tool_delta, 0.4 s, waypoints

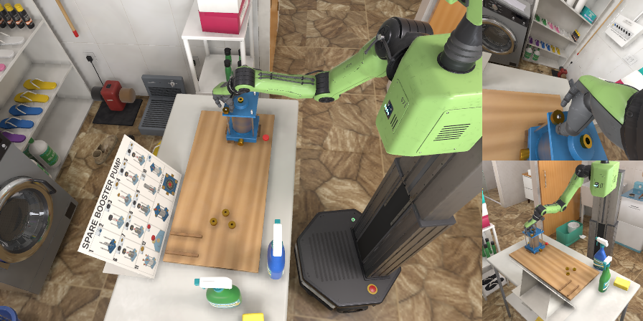R -128 961 863, 0 100 0, -76 0 65, 24, tips 8 19 124, 15 72 126, 6 43 74, -10 41 66. Base. Camera 1169, -6 84 54, 100 7 0

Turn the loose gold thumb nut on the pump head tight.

R512506500500500497499t509502500i500499500m500500500r500500500 B500500500
